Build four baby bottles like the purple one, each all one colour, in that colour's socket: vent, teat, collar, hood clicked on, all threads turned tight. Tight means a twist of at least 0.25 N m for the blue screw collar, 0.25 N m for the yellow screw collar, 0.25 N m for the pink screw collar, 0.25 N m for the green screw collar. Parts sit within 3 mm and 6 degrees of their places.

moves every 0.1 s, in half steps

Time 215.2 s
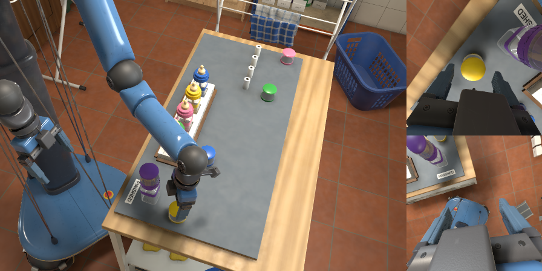C553 R420715380530595487461500408094e343707412 L498758377486599496475500597076e456693441

hold
L500528500
L501556498
L501554498
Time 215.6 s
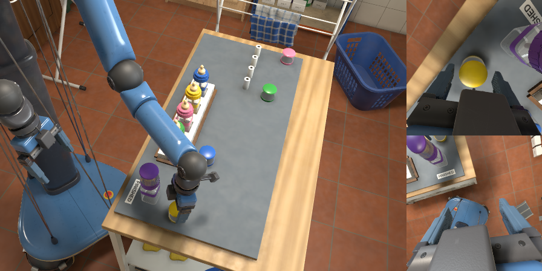C553 R419715380530595487461500408094e343707412 L498766377486599497475500597076e457692440

L501538498
L500520500
hold
hold
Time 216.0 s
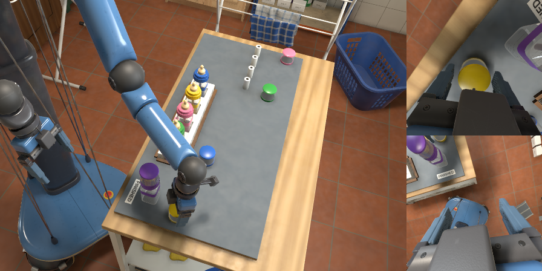C553 R420715380530595487461500408094e343707412 L498770376486599496476500597076e458691439

L499498502500500500467
hold
L500500500
hold
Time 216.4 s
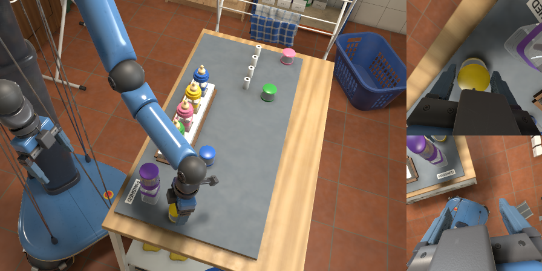C553 R420715380530595487461500408094e343707412 L498770376486599496476500597062e458691439

hold
hold
hold
hold
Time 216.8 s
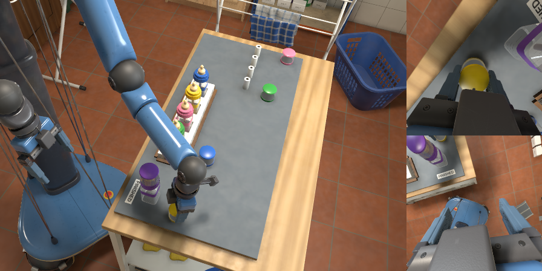C553 R420715380530595487461500408094e343707412 L498770376486599496476500597051e458691439

L502470505499496502500
L506440515499490502500
L516434541500476500500
L525440567502462501500
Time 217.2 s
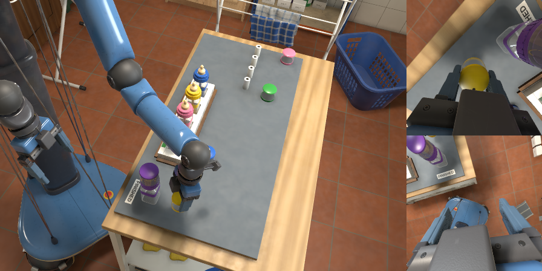C553 R420715379530595487461500408094e343707412 L500760381486599494466500594051e456694444

L529450583502452501500
L533458589500448500500
L534462590500448500500
L533462589502448501500
